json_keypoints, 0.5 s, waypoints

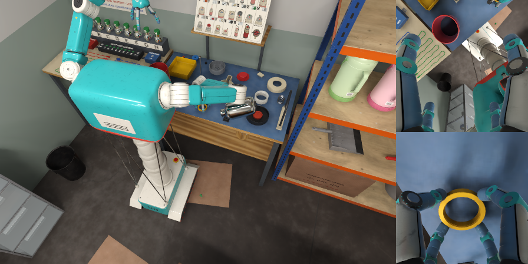R 350 -248 783, 1 -1 -100, 45 -90 1, 59, tips 0 -36 123, 36 0 123, 0 37 123, -36 0 123. L 378 33 1341, -1 0 -100, 0 -100 0, 126, tips 0 73 123, 73 0 123, 0 -73 123, -73 0 123. Base. Camera -633 -616 2019, 52 22 -82, 30 -95 -6
{"right": {"points": [348.9, -246.6, 902.6, 332.1, -212.7, 782.1, 367.4, -283.5, 783.2], "thumb": [0.0, -35.8, 122.9], "index": [36.1, 0.0, 123.3], "middle": [0.0, 36.7, 123.0], "ring": [-36.2, 0.0, 122.9]}, "left": {"points": [378.5, 33.6, 1460.8, 377.4, -39.8, 1341.0, 377.9, 106.3, 1340.5], "thumb": [0.0, 72.7, 123.1], "index": [72.8, 0.0, 123.1], "middle": [0.0, -72.8, 123.1], "ring": [-72.8, 0.0, 123.1]}, "base": [0.0, 0.0, 0.000]}

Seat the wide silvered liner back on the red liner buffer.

{"right": {"points": [348.7, -246.5, 894.1, 332.5, -213.5, 773.6, 366.7, -282.4, 774.6], "thumb": [0.0, -35.3, 123.3], "index": [34.7, 0.0, 123.1], "middle": [0.0, 35.9, 122.8], "ring": [-34.9, 0.0, 122.6]}, "left": {"points": [378.3, 33.7, 1460.8, 377.3, -39.8, 1341.1, 377.7, 106.3, 1340.6]}}
